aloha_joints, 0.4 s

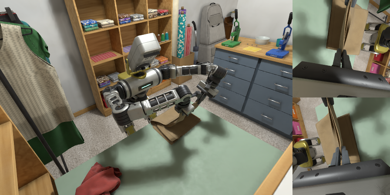R joints 103 17 -83 82 -57 89 -19, 406 33 919, -27 34 -90, 96 2 -28, 6. L joints 94 49 -71 96 -59 105 -31, 398 179 918, -26 -35 -90, -96 -1 28, 5. Torso joints 224. Base. Camera 869 -518 1523, -68 46 -57, 60 80 -7
[1.648, 0.860, -1.248, 1.668, -1.024, 1.828, -0.533, 0.05, 1.790, 0.289, -1.447, 1.426, -1.000, 1.559, -0.331, 0.06, 0.224, 0.000, 0.000, 0.000]

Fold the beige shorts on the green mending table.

[1.575, 0.776, -1.295, 1.484, -1.033, 1.872, -0.618, 0.04, 1.697, 0.213, -1.475, 1.211, -0.969, 1.629, -0.442, 0.05, 0.224, 0.000, 0.000, 0.000]
